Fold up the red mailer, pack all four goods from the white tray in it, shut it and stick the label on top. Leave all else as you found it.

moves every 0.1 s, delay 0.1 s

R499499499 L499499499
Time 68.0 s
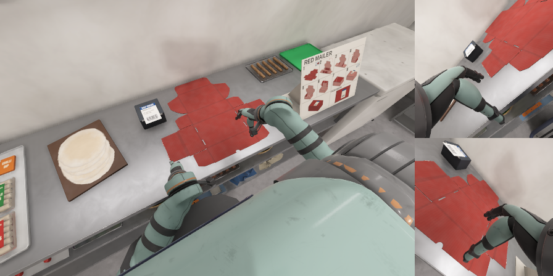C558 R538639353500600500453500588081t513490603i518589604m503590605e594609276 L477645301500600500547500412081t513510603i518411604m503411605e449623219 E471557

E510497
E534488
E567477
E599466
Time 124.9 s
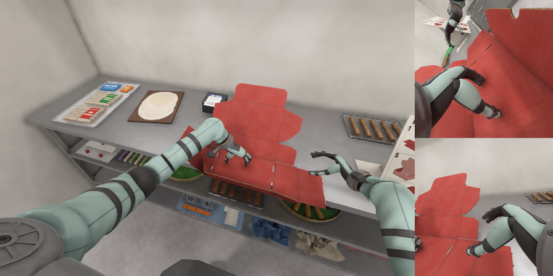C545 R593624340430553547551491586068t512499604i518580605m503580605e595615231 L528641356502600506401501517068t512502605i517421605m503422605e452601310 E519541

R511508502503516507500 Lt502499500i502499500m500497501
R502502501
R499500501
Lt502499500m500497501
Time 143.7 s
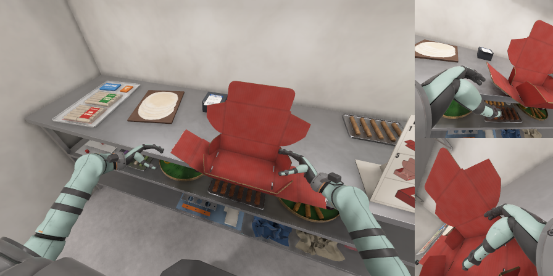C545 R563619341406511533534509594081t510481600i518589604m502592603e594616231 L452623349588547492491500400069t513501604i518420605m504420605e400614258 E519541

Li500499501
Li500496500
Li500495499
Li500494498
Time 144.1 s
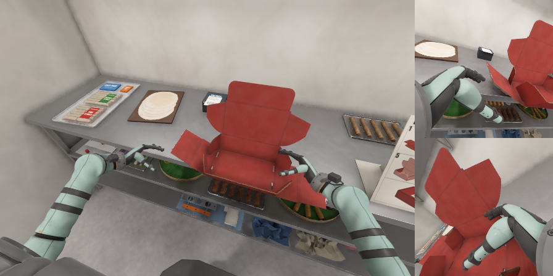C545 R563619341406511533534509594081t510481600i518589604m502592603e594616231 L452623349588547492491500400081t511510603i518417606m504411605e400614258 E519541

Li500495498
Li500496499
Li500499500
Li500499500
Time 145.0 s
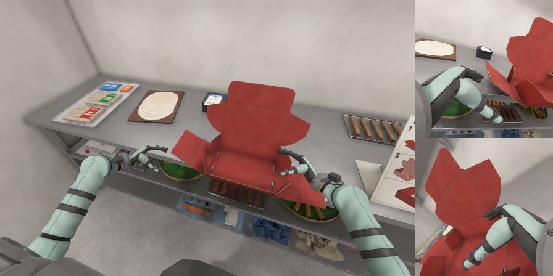C545 R563619341406511533534509594081t510481600i518589604m502592603e595616232 L457627349588547492491500400081t510510603i518411604m504411605e402615258 E519541

R502501503 L541515498503499501500e531517496
L535505493512496499500
L528494489521493496500
L526489486524492494500
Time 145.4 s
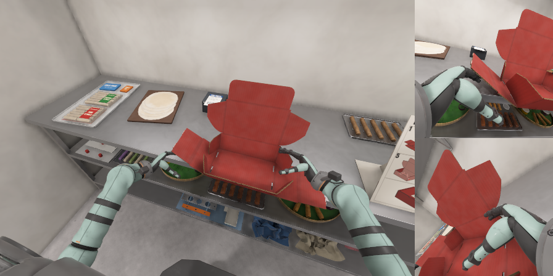C545 R563619342406511533534509594081t510481600i518589604m502592603e594616232 L475631347589545506498516401081t510510603i518411604m504411605e419625251 E519541

L528489485524491493500e531508469
L531490486522491492500e523504474
L531491487520491493500i500501500e527503478
L530493491515493496500i501502501e527502486
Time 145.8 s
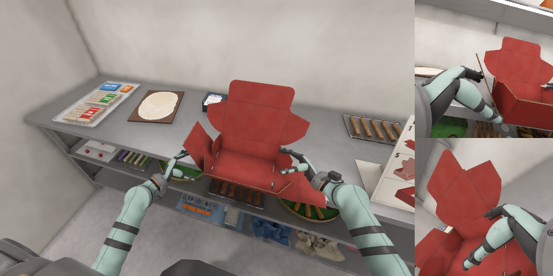C545 R563619342406511533534509594081t510481600i518589604m502592602e594616233 L488626342590530531514548413081t510510603i517410604m504411605e432627239 E519541

L528494495510496498500i501503501e521502495
L517496497i501506502e511501499
L506498499502500500500i500508502e503500500
Li500508502e500500501
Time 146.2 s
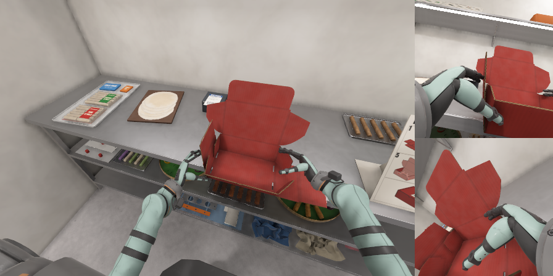C545 R563619342406511533534509594081t510481600i518589604m502592602e594616233 L495624341589525537518555418081t510510603i518413605m504411605e437628238 E519541

Li499506502
Li499506501
Li498503501
L499500500i499497499
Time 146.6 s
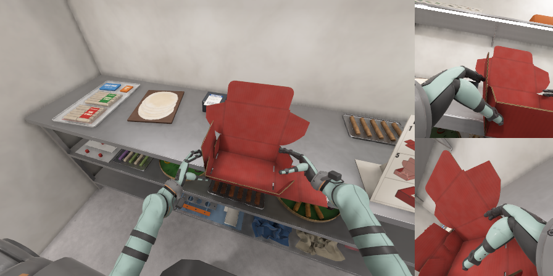C545 R563619342406511533534509594081t510481600i518589604m502592602e594616233 L495624341590525537518556419081t511510603i517420607m504411605e438628238 E519541

Li500493498
Li501487496
Li503485495
Li504485494
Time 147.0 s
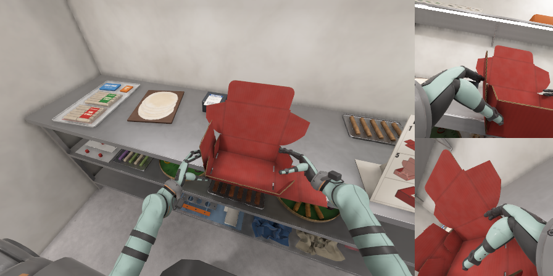C545 R563619342406511533534509594081t510481600i518589604m502592603e594616233 L495625341590525537518555419081t511510603i517410604m504411605e438628238 E519541

Li505486493
Li504494497
Li501502501
hold
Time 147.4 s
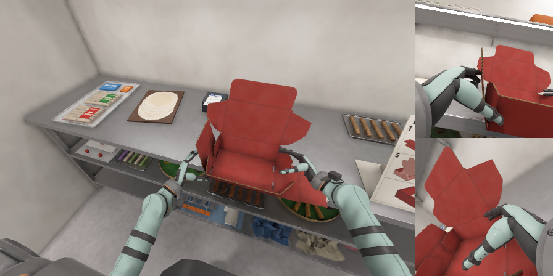C545 R563619342406511533534509593081t510481600i518589604m502592602e594616232 L495625341590525537518555419081t511510603i521399599m504411605e438628238 E519541

Li500504502
hold
hold
R499502499499499501500 L502500499499496502500e498499497
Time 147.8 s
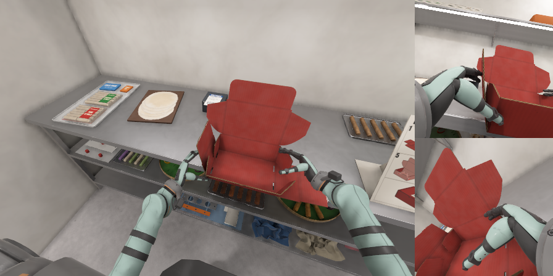C545 R563619342406511533534509594081t510481600i518589604m502592602e594616232 L495625341590525537518555419081t511510603i521402600m504411605e438628238 E519541

R499502498 L505500498498489504500e489498496
R499502497498498501500 L508497498498485503500e462497512
R499503496 L507498498497485502500e459496521
R498503497 L506502498496487501500t501500500e484498512
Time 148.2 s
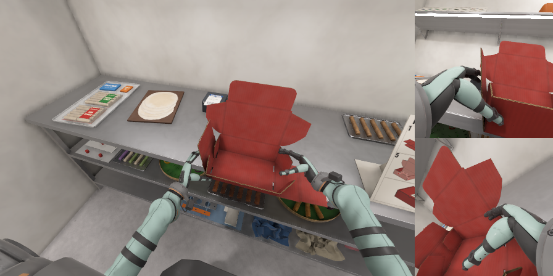C545 R563620341406511532533509594081t510481600i518589604m502592603e594616232 L497625341580530553531554422081t510511603i521402600m504411605e426626242 E519541

R499503497499498501500 L507502499496488501500t501499500e504501504
R500504496 L508500499497489501500e509503502
R500504496 L507499499497489501500t502496501e511503502
R499504497498498501500 L506499500496489500500t503493503e511502503
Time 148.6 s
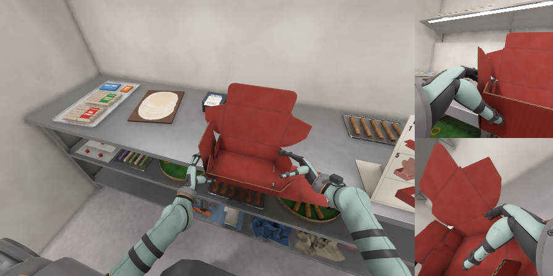C545 R563620339405511530531508595081t510481600i518589604m502592603e594616231 L500626340569534564544550426081t511510603i521402600m504411605e429627243 E519541

R499504497 L505498501497490500500t503489503e511502504
L504498502497491501500t504488503e511502505
L504498502497491500500e511502506
L505498502498491500500e513502505
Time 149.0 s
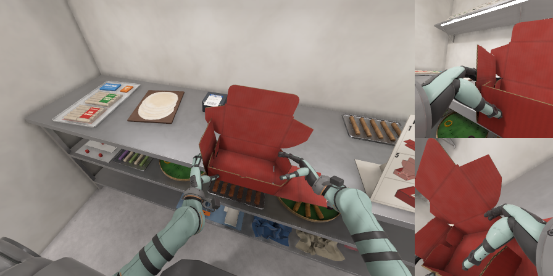C545 R562621338405511529530508595081t510481600i518589604m502591603e594616230 L501625341559538572555547431081t513500606i521402600m504411605e433628245 E519541

L505499502497492500500e516502502
L504499502497492500500e517502501
L504498502498492501500e517501502
L503498502499494501500e513501502
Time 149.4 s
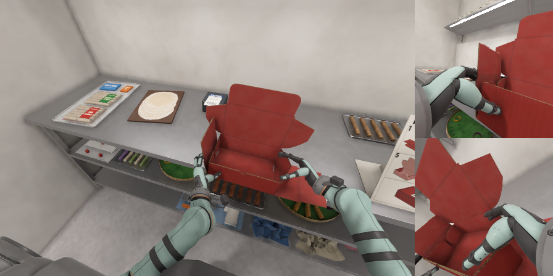C545 R562621338405511529530509595081t510481600i518589604m502591603e594616230 L502625341551540576562545435078t513497606i521402600m504411605e438628245 E519541

L502499502500497500500
hold
hold
Rt501505502
Rt502515505
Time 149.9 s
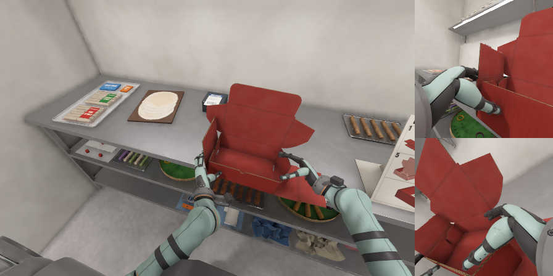C545 R562620338405511529530509595081t510482600i518589604m502591603e594616230 L503625341548541578564545437078t513497606i521402600m504411605e441629246 E519541

Rt503518505
Rt502516503
Rt502510501
hold
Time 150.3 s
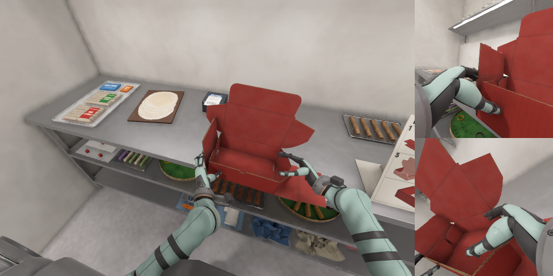C545 R562620338405511529530509595077t513501605i518589604m502591603e594616230 L503625341548541578564545437078t513497606i521402600m504411605e441629246 E519541

hold
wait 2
R499504500502500500500
R499506500505501499500
R499506500506501499500
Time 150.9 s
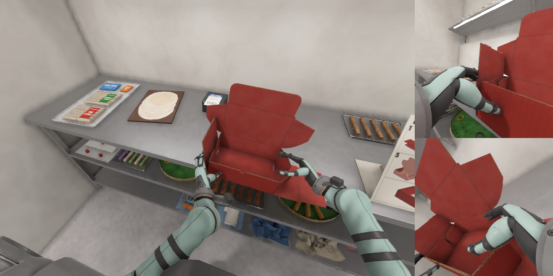C545 R562621338405511530531505595075t513502605i518589604m502591603e592618230 L503625341548541578564545437078t513497606i521402600m504411605e441629246 E519541

R499506500506501499500
R498506500506501499500
R499505500506501498500
R499506500507500498500
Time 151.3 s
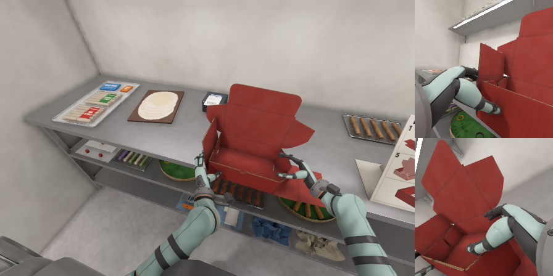C545 R562623338406511533533493594075t514503605i518589604m502592603e586621229 L503625341548541578564545437078t513497606i521402600m504411605e441629246 E519541

R499506501506500499500
R499505500503501500500m497498499
R499504500t494501500m496498499
Rt493502499
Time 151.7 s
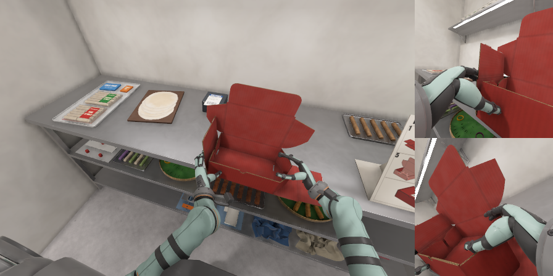C545 R562624338407511535533485593074t520503605i518589604m500592602e583622230 L503625342548541578564545437078t513497606i521402600m504411605e441629246 E519541

Rt492503499m496498499
Rt492504499m496497498 L499499501500501500500
L493500500501509502500e468497513
L486501499502518504500
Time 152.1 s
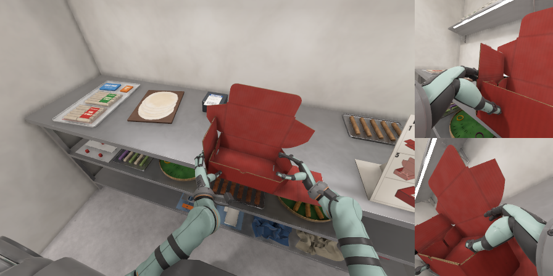C545 R562624338407511535533485593069t519507604i518589604m500589601e583622230 L502625342550541577562545436078t514497606i521403600m504411605e435628248 E519541

R499504501500500500500 L482502500502523504500t498515496
L482502501502524504500t498514497i501500500
R499504501500500501500 L483502501502523504500
L483501502502523504500i501499500
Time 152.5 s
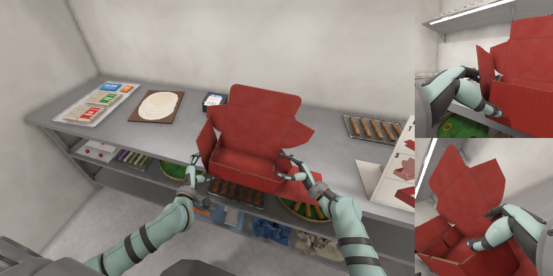C545 R562624338407512535533485593068t519508604i518589604m500588600e584622230 L496627341570542558535551421081t513508604i521403601m504411605e409620259 E519541

R500504500 L483500504503523504500i501499500
L484500505503523504500i502499499e473479509
L487499506502521504500e494498492
L489500506501518504500e522521472
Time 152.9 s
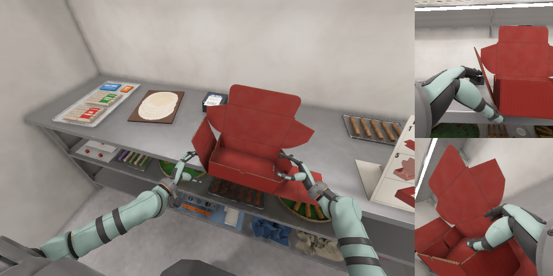C545 R562624338407511535533485593068t519508604i518589604m500588600e584622229 L489627342583545533503555417081t513511603i522402600m504411605e398612262 E519541

L487500508499517505500e520516484
L482497514494517509500i501499500e488487522
L480491521491517511500e468465548
L479490527489517513500e472459553
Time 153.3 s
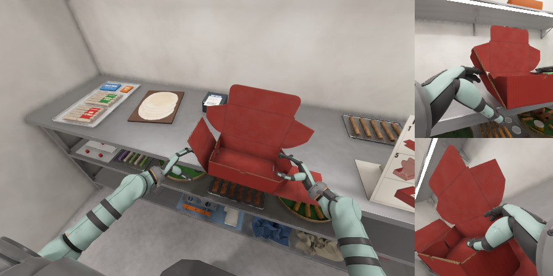C545 R562624338407511535533485593067t519509604i518589604m499589600e583622230 L482627346583555508475550417081t513511603i524401599m504411605e396609268 E519541

L480488528489517513500e484460551
L482487528490517513500
L485488524491514511500
L492492513495507506500
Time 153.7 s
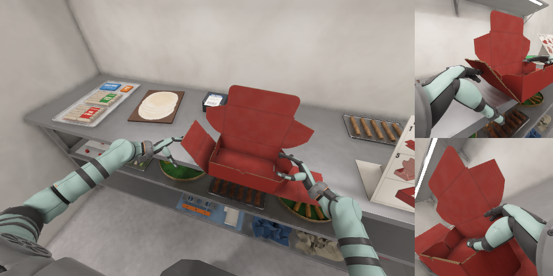C545 R562624338407511535533485593067t519509604i518589604m499588600e584622229 L473623357570568479447530421081t513511603i524401600m504411605e393594288 E519541

hold
hold
hold
hold
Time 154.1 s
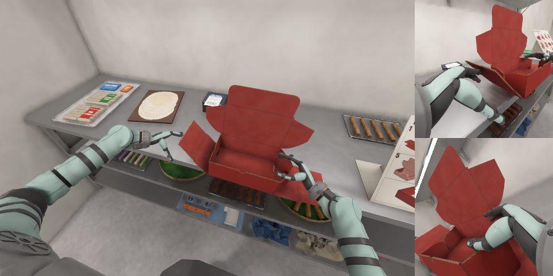C545 R562624338407511535533485593067t519509604i518589604m499588600e584622229 L471622359567570474443526422081t513511603i524401600m504411605e393593290 E519541

hold
L502499500
L503499500
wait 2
Li495503501m500503500
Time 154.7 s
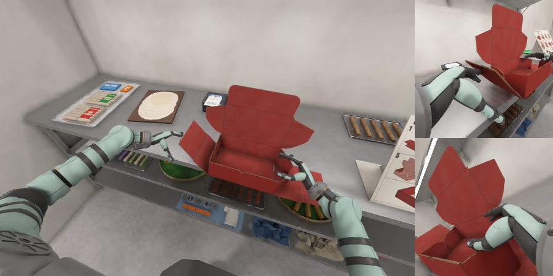C545 R562624338407511535533485593067t519509604i518589604m499588600e584622229 L472622359567570474443526422081t513511603i524401600m504411605e393593290 E519541

Lt502489501i494513505
Lt503482502i495512505
Lt504471503
Lt503473500
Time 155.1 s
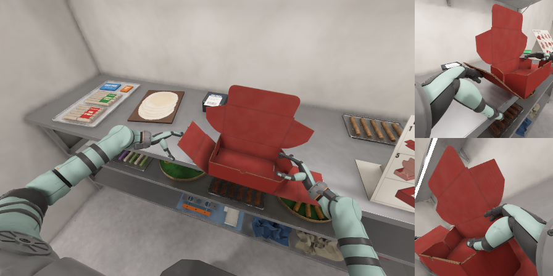C545 R562624338407511535533485593067t519509604i518589604m499588600e584622229 L472622359567570474443526422078t514502605i518410604m504413605e393593290 E519541

Lt502479499
hold
hold
hold
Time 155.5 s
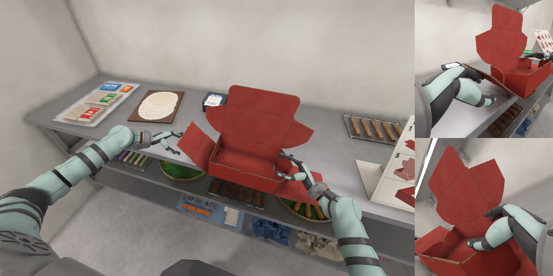C545 R562624338407511535533485593067t519509604i518589604m499588600e584622229 L472622359567570474443526422049t517475605i518413605m504413605e393593290 E519541

L510490500509510503500
L520481500517519505500
L522482501519523505500
L521487502519524503500
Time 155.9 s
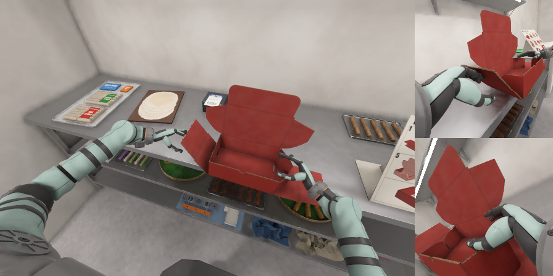C545 R562624338407511535533485593067t519509604i518589604m499588600e584622229 L477617359559577475429534439048t517474604i518414605m504413605e398592296 E519541

L520491504518525502500i500501500
L521494504518525502500
L524496504519524500500
L527497503519523499500i500502501
